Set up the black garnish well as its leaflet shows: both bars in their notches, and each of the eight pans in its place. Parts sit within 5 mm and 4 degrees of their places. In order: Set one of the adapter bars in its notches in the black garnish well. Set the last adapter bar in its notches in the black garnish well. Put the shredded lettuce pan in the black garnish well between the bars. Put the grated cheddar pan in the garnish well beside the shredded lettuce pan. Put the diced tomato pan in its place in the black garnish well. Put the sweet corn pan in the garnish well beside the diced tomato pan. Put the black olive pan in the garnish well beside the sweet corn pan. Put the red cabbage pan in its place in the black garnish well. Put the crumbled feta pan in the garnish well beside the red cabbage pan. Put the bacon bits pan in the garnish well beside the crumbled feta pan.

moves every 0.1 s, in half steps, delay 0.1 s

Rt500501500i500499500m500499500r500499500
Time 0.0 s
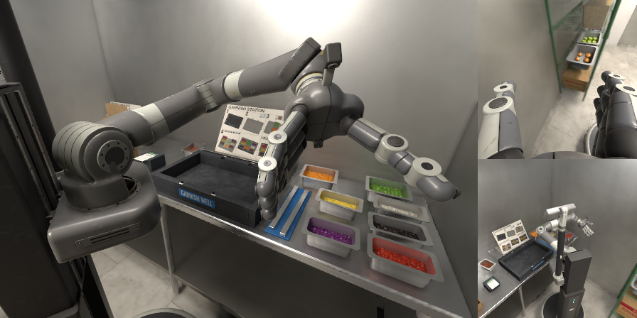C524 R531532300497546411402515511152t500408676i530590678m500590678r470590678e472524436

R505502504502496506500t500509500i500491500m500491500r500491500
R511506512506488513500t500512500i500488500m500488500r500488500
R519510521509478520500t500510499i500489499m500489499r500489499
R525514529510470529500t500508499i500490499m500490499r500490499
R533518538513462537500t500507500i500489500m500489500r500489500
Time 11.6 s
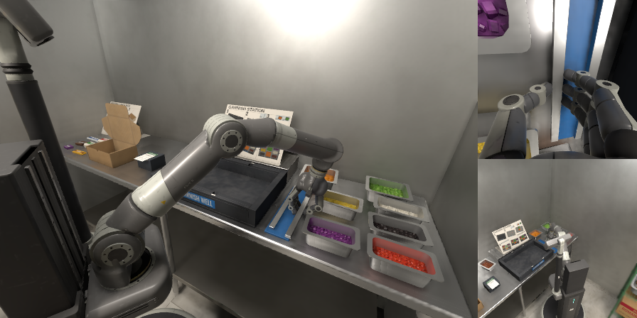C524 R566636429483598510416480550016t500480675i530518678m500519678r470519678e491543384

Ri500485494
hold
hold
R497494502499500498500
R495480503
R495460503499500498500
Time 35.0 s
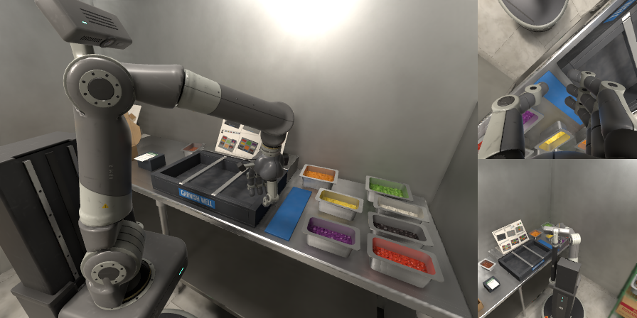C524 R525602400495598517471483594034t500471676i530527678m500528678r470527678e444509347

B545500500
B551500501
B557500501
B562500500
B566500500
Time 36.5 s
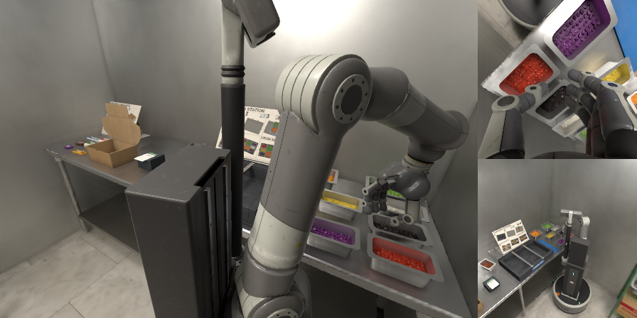C524 R615602376495598517471482594034t500471676i530527678m500528678r470527678e534509323

B520500500
B510500500
B503500502
B500500507
B499500515
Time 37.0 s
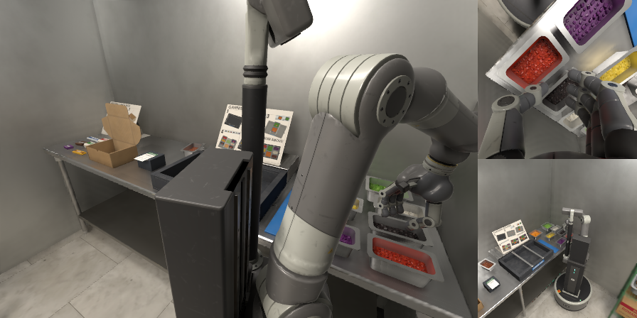C524 R622602375495598517471482594034t500471676i530527678m500528678r470527678e540509322

B499500524
R498498501 B500500531
B500500538
B500500545
R498500501500498500500 B500500552
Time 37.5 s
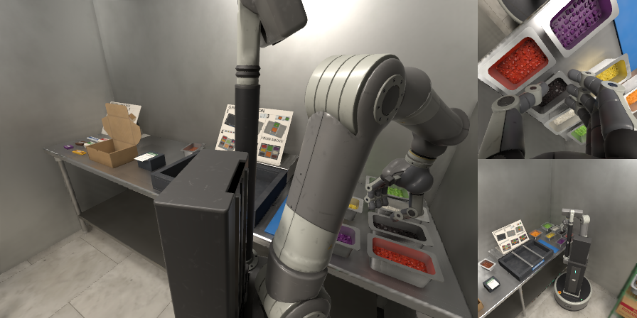C524 R615602387493598516460482590034t500471676i530527678m500528678r470527678e539509325

B500500558
B500500563
R498500501 B500500568
B500500572
B500500576
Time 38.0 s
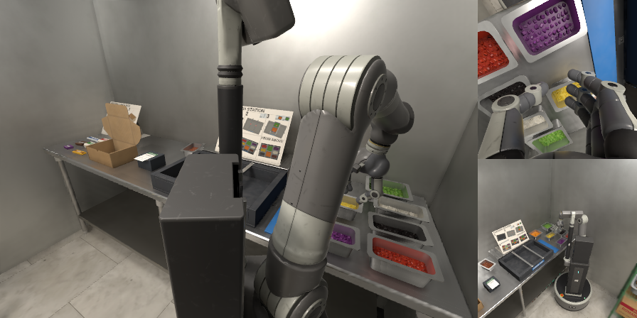C524 R596602410489598514439482578034t500471676i530527678m500528678r470527678e537509332

B500500578
B500500580
B500500581
B500500582
B500500581
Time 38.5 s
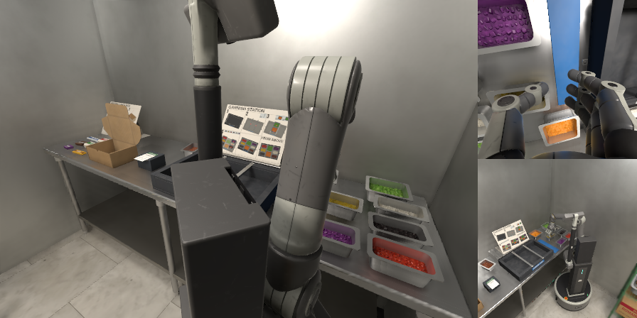C524 R565602431485598510419482556034t500471676i530527678m500528678r470527678e532509339

B500500580
B500500578
B500500575
B500500571
B500500567
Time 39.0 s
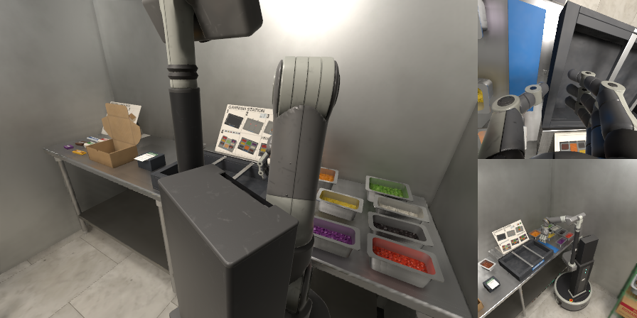C524 R529602442483598505406482529034t500471676i530527678m500528678r470527678e526509344

B500500562
B500500557
B500500550
B500500543
B500500537
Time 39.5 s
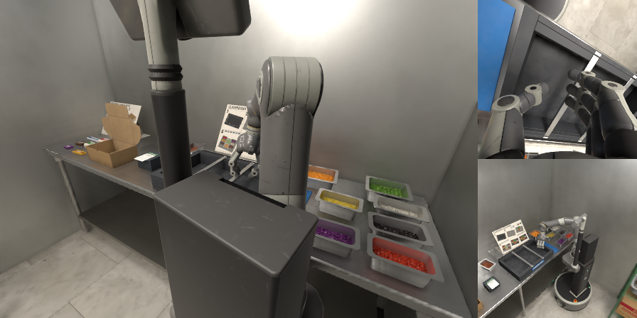C524 R502602443483598501402483508034t500471676i530527678m500528678r470527678e520509346

R503500501 B500500529
B500500521
B500500513
B500500506
hold
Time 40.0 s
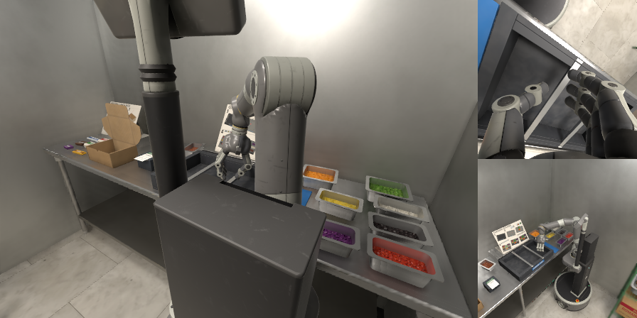C524 R492602441482598500402482499034t500471676i530527678m500528678r470527678e519509347

hold
R519500504500508500500
R542500508499516503500
R566502511501526504500
R587502513502538506500
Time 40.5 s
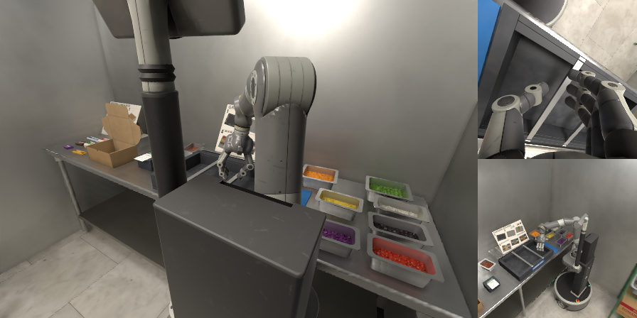C524 R498602443481598501402481508034t500471676i530527678m500528678r470527678e520509346

R606502516503552508500
R621502521503562508500
R626502520504570509500
R625502518506574508500
R619502517507576507500
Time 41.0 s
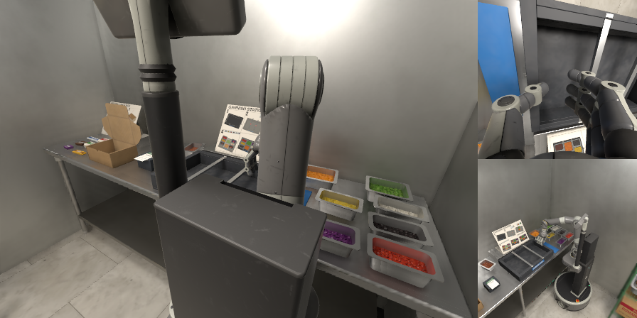C524 R529602448478596516423473558034t500471676i530527678m500528678r470527678e523509344

R613504516509576506500
R609504517509576503500
R607502518511576502500
R603502519513576501500
R602502517512576499500
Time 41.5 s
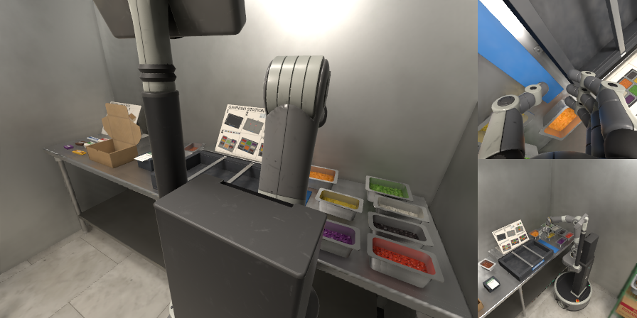C524 R561603453493593536483464592034t500471676i530527678m500528678r470527678e525509344

R596502516510574498500
R591502520511572495500
R589502519510570493500
R586502518510566493500e503506537
R585500521510566493500e498510550
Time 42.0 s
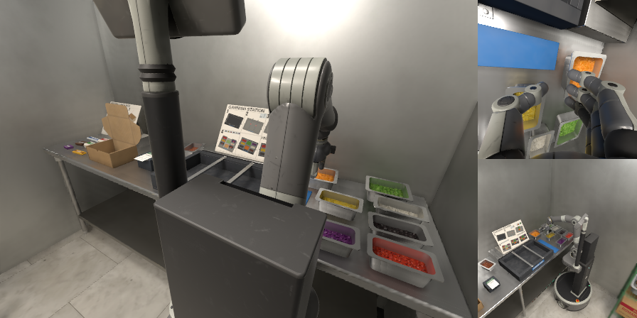C524 R588604457521589539544455578034t500471676i530527678m500528678r470527678e527510350

R586502523509568492500
R592502524505568489500
R599502524505572489500
R604502528505574487500
R608502530503572486500e524558615
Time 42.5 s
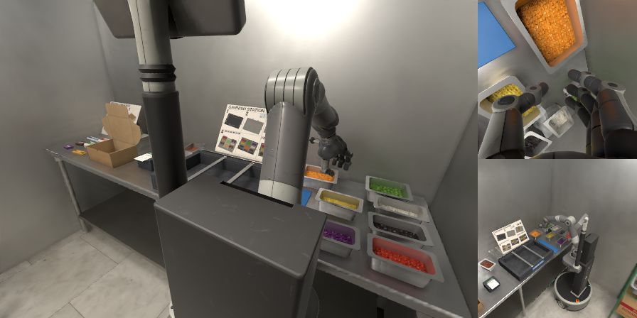C524 R615604462548585521579448532034t500471676i530527678m500528678r470527678e529518373

R605502529501568487500e549568610
R595510524499560488500e560574594
R580514520499550488500e561576582
R571516519500546490500
R563522517499542491500
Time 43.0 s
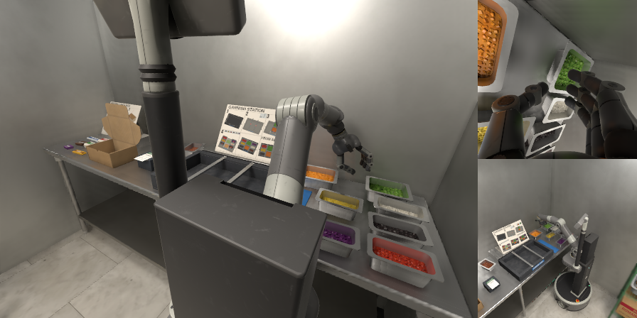C524 R642606467559580488579440485034t500471676i530527678m500528678r470527678e545538399

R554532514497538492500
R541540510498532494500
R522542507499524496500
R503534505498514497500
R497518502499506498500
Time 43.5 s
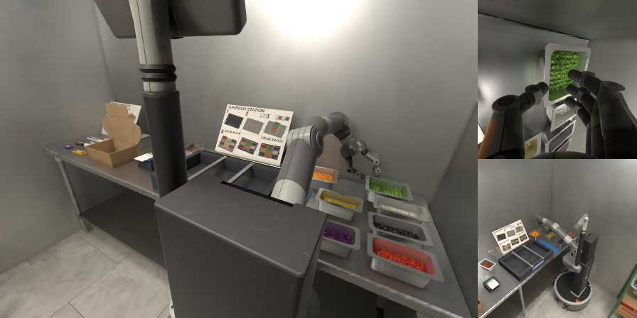C524 R653616469556577469567436463034t500471676i530527678m500528678r470527678e555561412

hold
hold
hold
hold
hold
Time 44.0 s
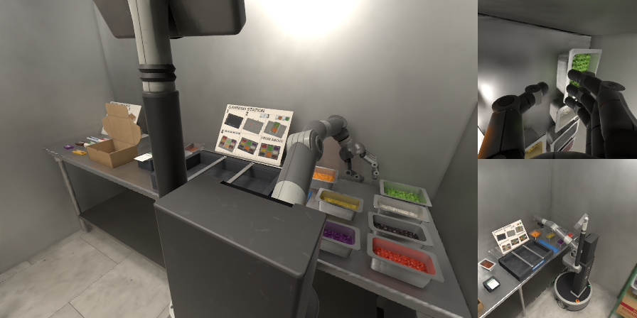C524 R652617470556577468567436462034t500471676i530527678m500528678r470527678e555561412

hold
R523500484e515494490
R545502466e525490483
R550504460e526490485
R540504467500500500500
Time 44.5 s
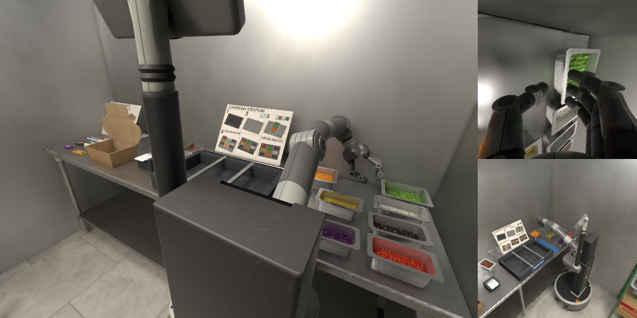C524 R659618465556577468567436462034t500471676i530527678m500528678r470527678e559560409

R532504476
R525506480
R512516489
R503526498
R501532502
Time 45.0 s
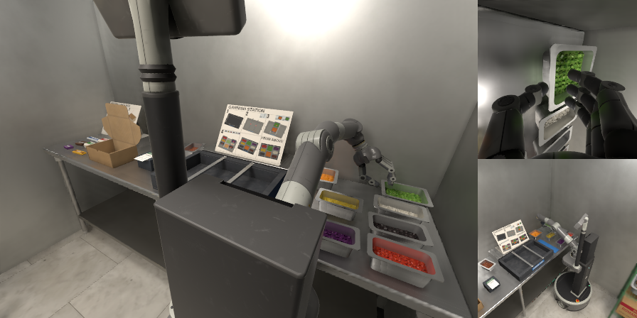C524 R665620460556577468567436462034t500471676i530527678m500528678r470527678e561560408

R502534499
R503530498
R505522497t500503500i500497500m500496500r500497500
R507510495500502500500t500506498i500496499m500496499r500496499
Rt500503500i500497500m500497500r500497500
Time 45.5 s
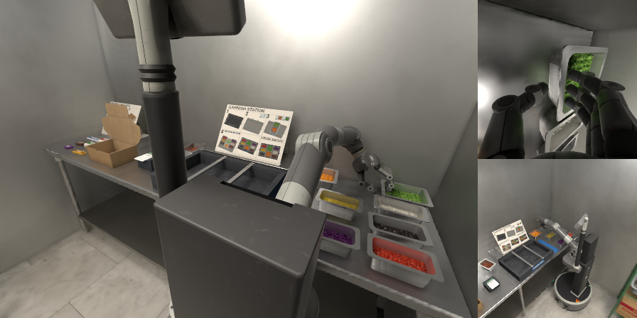C524 R666628459556577468566436462031t500472676i530526678m500526678r470526678e562562409

Rt500508498i500496499m500495499r500495499
R500500500t500499501i500500501m500499500r500500501
Rt500505499i500497499m500496499r500497499
Rt500500501i500498500m500497500r500497500
Rt500503501i500495500m500496500r500495500
Rt500502501m500501500
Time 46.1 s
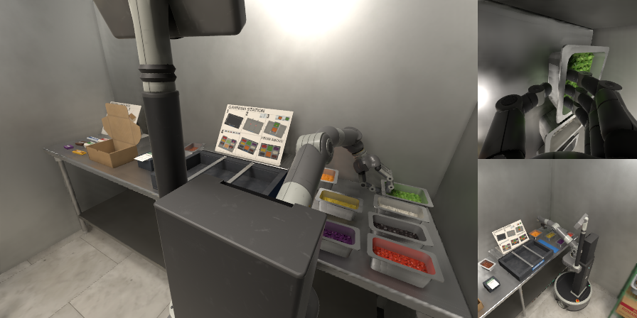C524 R666628459555577467566436461020t500478675i530521678m500521678r470521678e562562409

Rt500503500i500496500m500502500r500501500
Rt500504500i500501500
Rt500504500r500501500
Rt500504500
Rt500504500
Rt500504500
Rt500504500
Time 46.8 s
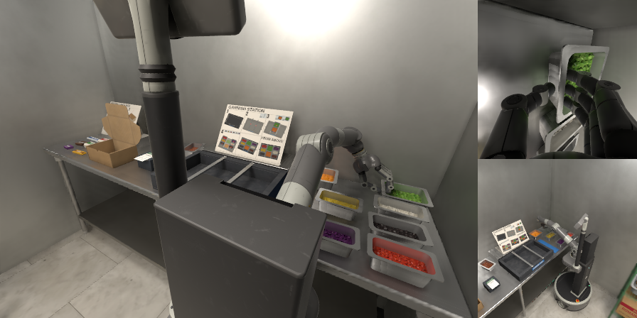C524 R666628459555577467566436461014t500485675i530521678m500522678r470521678e562562409

Rt500504500
Rt500504500
Rt500504500
Rt500508496i500494498m500495499r500494498
Rt500517491i500488496m500489497r500488496
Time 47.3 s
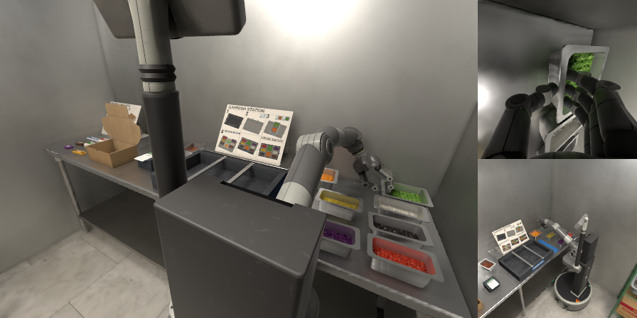C524 R666628459555577467566436461007t500491675i530521678m500521678r470521678e562562409

Rt500523486i500484494m500485495r500484494
Rt500520488
Rt500520489i500486495m500488496r500486495
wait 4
R498496501
hold
R500496500
hold
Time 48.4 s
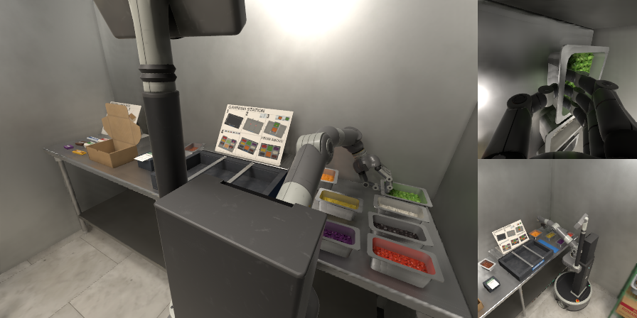C524 R666628459555577467566436461000t500495672i530517677m500517677r470517677e562562409

hold
R499494498498500497500
R502488499497500492500
R505478497497500492500
R504466495495500493500
R503452498495500493500
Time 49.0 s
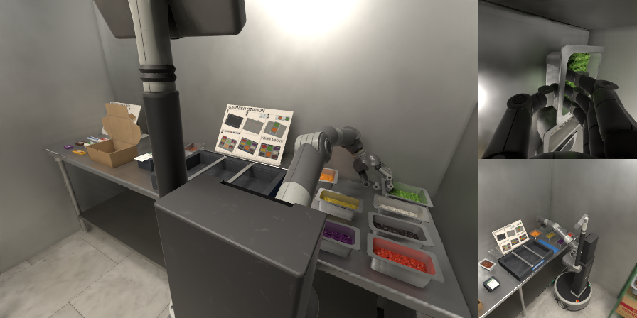C524 R667625458558574466564433463000t500495672i530518678m500518678r470518678e561561409

R498438501498496494500
R497422499499482496500t500519490i500485494m500487495r500485494
R497414495498468497500
R488426486498460497500
R478448479498458497500e443398435
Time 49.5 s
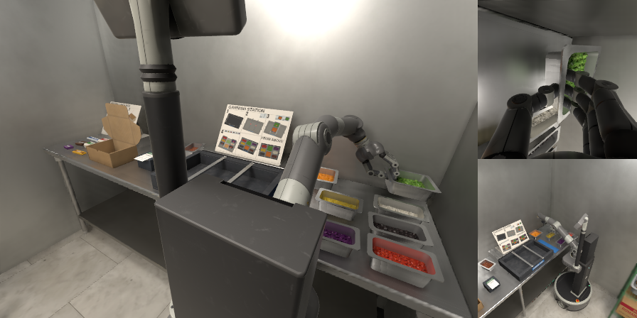C524 R667607458565572476568431475000t500495672i530518678m500518678r470518678e554544400

R471456472499454498500e436406432
R463460467499450498500e431410421
R455466463501446497500e436418411
R447478462502442499500e450424396
R439488462500442500500
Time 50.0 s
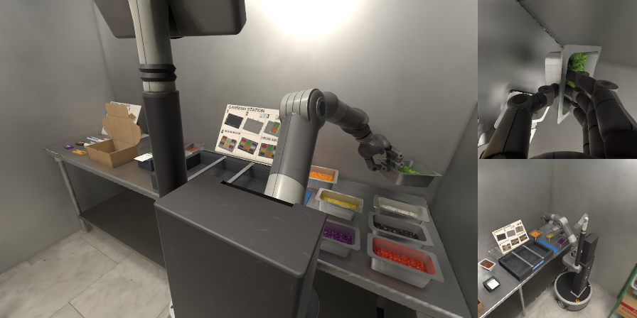C524 R657597450569572509571430509000t500495672i530517678m500518678r470517678e538521377

R438492467500444500500
R439496474500446500500
R445496484502454499500
R457494491502462499500t500518490m500487494
R465496495502466499500
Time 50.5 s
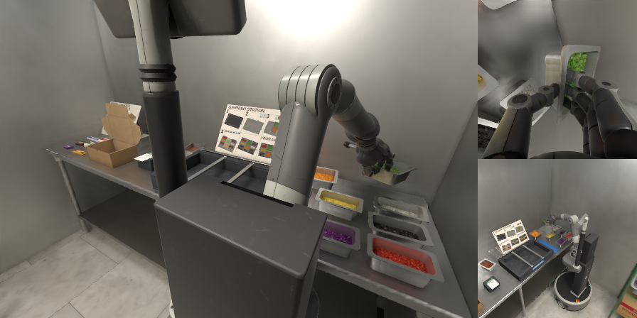C524 R641596444556572540558431542000t500495672i530517678m500518678r470517678e534511352

R467496494502470499500
R466496497502470499500
R464494501502468499500
R464496501502468499500
R464494501503468501500
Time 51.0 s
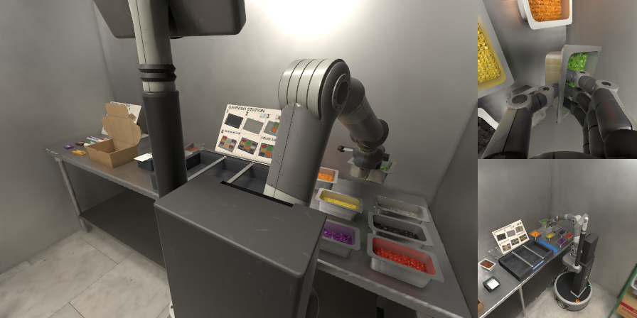C524 R631596443542572555543431558000t500495672i530517678m500518678r470517678e532510344

R459496504503464501500
R456496506503460501500
R450494508503454501500
R442494511503446501500t500517491
R435494516503442501500
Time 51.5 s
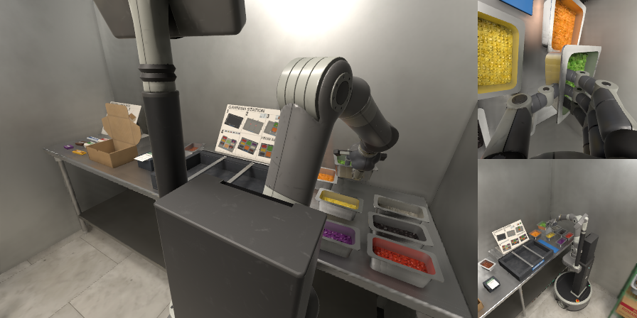C524 R618596444519573566518431570000t500495672i530517678m500518678r470517678e532509342

R432494518504440502500
R429496520504438502500e538508513
R428496523504438502500
R427496524502438503500
R421496530502438503500
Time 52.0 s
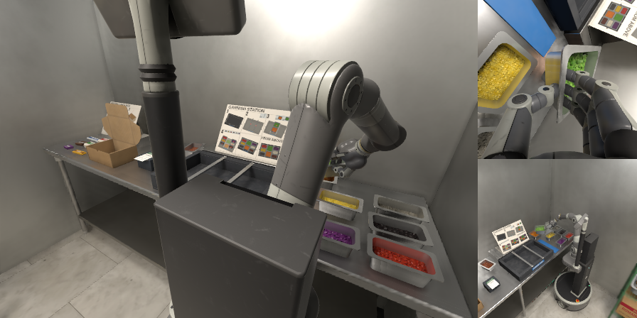C524 R598596449480573566477431569000t500495672i530517678m500518678r470517678e541511346

R419496534502438503500
R415496535502438506500
R408496539502440506500
R398496546501442504500
R388496549501452504500
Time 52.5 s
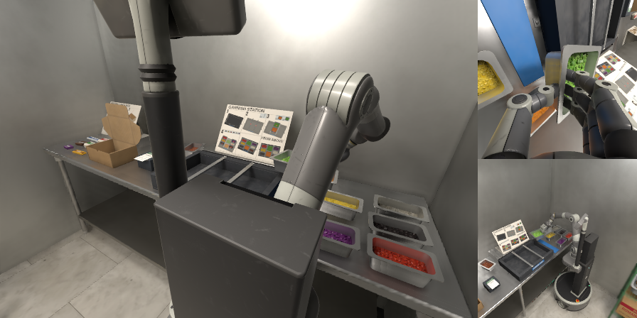C524 R570596459445573540441432543000t500495672i530517678m500518678r470517678e551516357

R383496549502476503500
R385496548502494503500
R385494548
R384496551t500516492i500484493m500486494r500484493
R386496552
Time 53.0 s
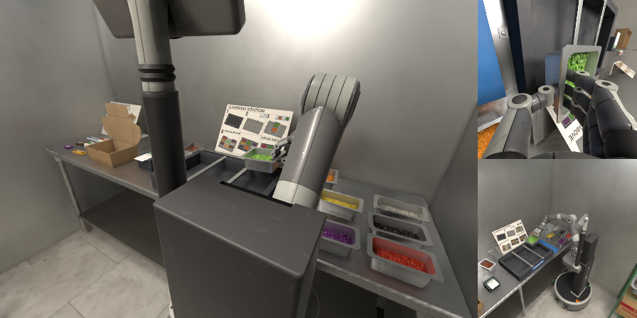C524 R541596472440573533436432536000t500495672i530517678m500518678r470517678e545516363

R386496552
R387496554
R394496551
R409498544
R431500533
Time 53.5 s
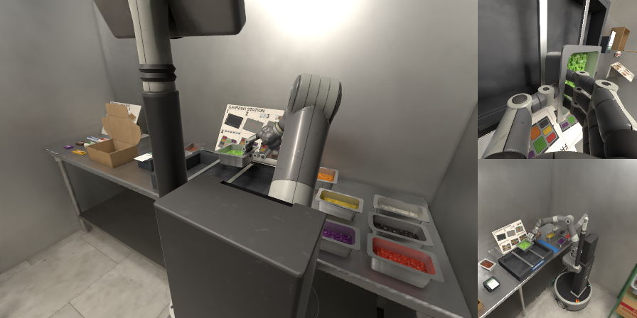C524 R511597487440573533436432536000t500495673i530517678m500518678r470517678e540518370

R455506524
R477510513
R493504505
hold
hold
